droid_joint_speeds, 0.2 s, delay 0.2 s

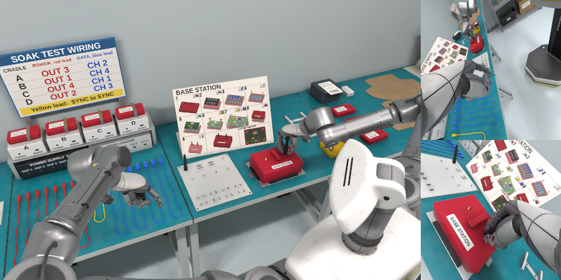R joints 81 90 -101 129 49 -39 63, 581 -341 81, -1 0 -100, 97 26 -1, 6, tips 17 38 134, 25 62 135, 6 57 134, -11 47 60. L joints 115 91 -104 117 134 -63 -49, 512 320 231, 0 14 -99, -6 99 14, 0, tips 27 -85 102, 31 -119 131, 6 -44 70, -11 -41 63. Torso joints 623. Base. Camera -113 455 998, 65 -40 -65, -54 -84 -1

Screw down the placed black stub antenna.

[0.06, -0.54, 0.22, -0.01, 0.50, -1.67, 1.79, 1.00, 0.000, 0.000, 0.000, 0.000, 0.000, 0.000, 0.000, 0.000, 0.000, 0.000, 0.000, 0.000, 0.00, 0.00, 0.00, 0.00, 0.00, 0.00, 0.00, 1.00, 0.000, 0.000, 0.000, 0.000, 0.000, 0.000, 0.000, 0.000, 0.000, 0.000, 0.000, 0.000, 0.000, 0.000, 0.000, 0.00]
